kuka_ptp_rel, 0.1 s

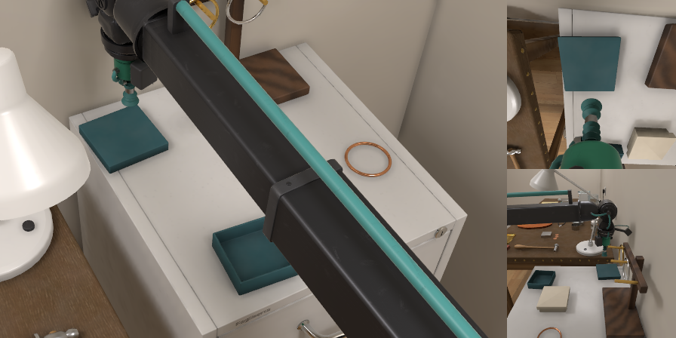R joints 42 92 260 260 0 -93 -15, 788 -672 98, -1 0 -100, -46 -89 0, 40. Torso joints 549. Camera 458 159 921, 11 -67 -73, -96 -25 8

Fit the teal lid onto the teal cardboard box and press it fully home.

PTP_REL {A1 -0.03, A2 -0.17, A3 1.9, A4 1.9, A5 -0.01, A6 0.18, A7 0.03}
